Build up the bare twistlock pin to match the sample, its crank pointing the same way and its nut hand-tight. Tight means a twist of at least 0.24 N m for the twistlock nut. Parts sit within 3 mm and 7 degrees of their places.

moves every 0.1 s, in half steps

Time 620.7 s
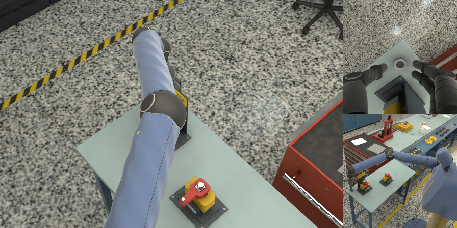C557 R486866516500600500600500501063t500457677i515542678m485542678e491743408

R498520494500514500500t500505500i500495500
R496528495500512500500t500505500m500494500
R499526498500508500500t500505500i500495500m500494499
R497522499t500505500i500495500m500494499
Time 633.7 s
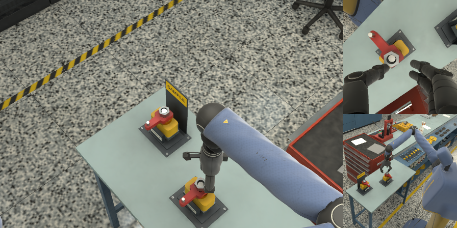C557 R526837409500600501503499600053t500460677i515535678m485536678e581716323

R459496487
R460496500t500500501
R463500509t500504500
R469498520t500506499
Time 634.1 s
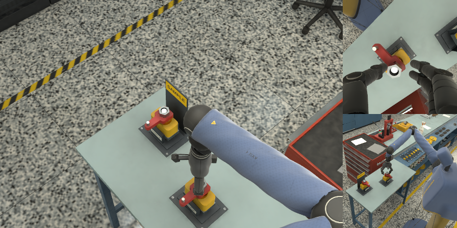C557 R518837409500600501504499600056t500457678i515535678m485536678e579715327

R476498528
R486496537t500507499
R500496540t500507499e486498526
R517496539t500508499
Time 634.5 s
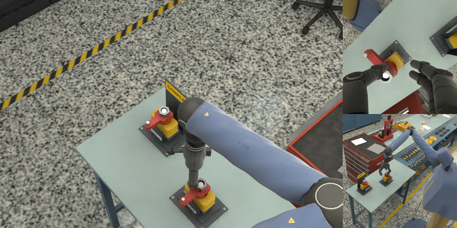C557 R514837416499600500504500600055t500458677i515535678m485536678e576714334

R533496531t500509498
R546500515t500505499
R546500498t500501500
R540498481t500498501
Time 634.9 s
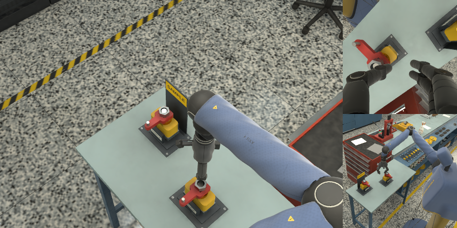C557 R523837420499600500504500600044t500469675i515535678m485536678e577715332

R531498469t500495501e515502467
R517498460t500493501
R501498457t500491502
R487498458t500489502
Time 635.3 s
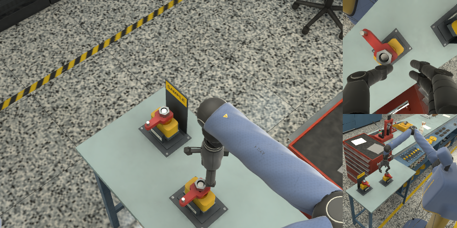C557 R528837414500600501504499600042t500471674i515535678m485536678e580715325

R473498461t500487503
R458498473t500487503
R454498485t500493501
R457498499t500498500
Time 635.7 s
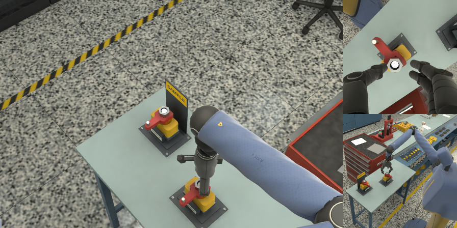C557 R521837408500600501503499600057t500456678i515535678m485536678e581715324

R463498509t500501500e486496526
R471498519t500505499
R478498527t500506499
R487498535t500506499
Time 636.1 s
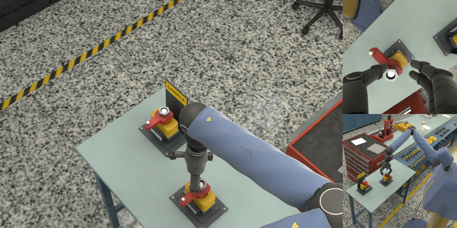C557 R515837412500600500504500600056t500457677i515535678m485536678e577714331

R500496540t500507499
R517498539t500508499
R533498532t500509498
R546498515t500505499e504502492
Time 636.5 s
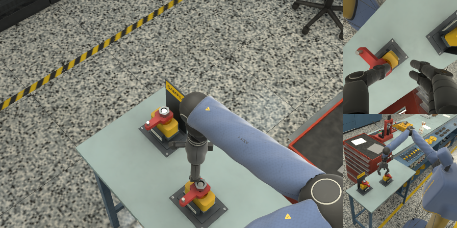C557 R517837420499600500505500600048t500466676i515535678m485536678e575715335

R546498498e509498479
R540498481t500498501e516504468
R529498468t500496501
R515498460t500494501
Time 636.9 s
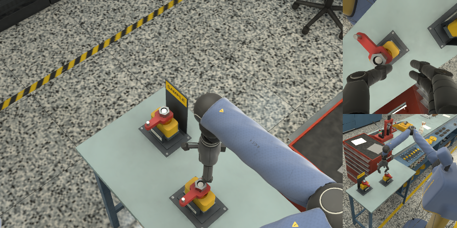C557 R526837418499600501504500600043t500470675i515535678m485536678e578715329

R503498456t500492502
R486498456t500489502
R472500459t500487503
R460500472t500486503
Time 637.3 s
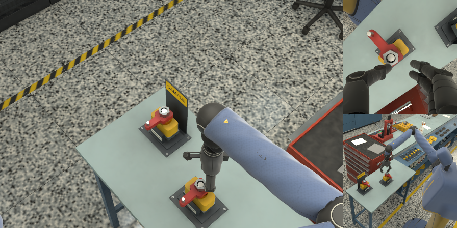C557 R526837410500600501503499600050t500464676i515535678m485536678e581715323

R455500487
R458498501e491496521
R463498509t500501500
R471498519t500504499
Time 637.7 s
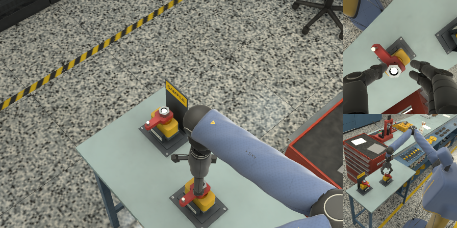C557 R518837409500600501503499600057t500456678i515535678m485536678e579714328

R476498526t500506499
R487498535t500507499
R499498539t500508499
R517498539t500509498
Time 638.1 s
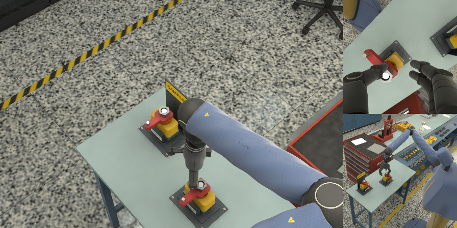C557 R514838416499600500504500600056t500457678i515535678m485536678e576715334

R533498532t500509498e496500506
R546498515t500505499
R546498498
R539498479t500498501
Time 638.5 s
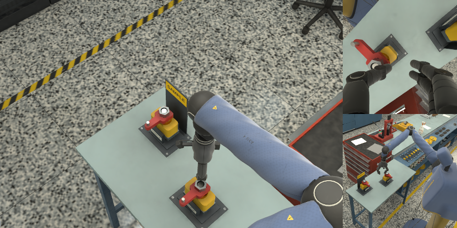C557 R523838421499600500504500600044t500469675i515535678m485536678e576715333

R529498468t500496501
R515498460t500493501
R501498457t500492501
R487498458t500489502e509500478
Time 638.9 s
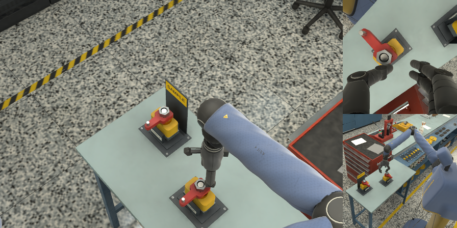C557 R528838414500600501504499600042t500471674i515535678m485536678e580716325

R473498461t500487503
R464500471t500487503
R463502482t500492501
R475502484t500497500
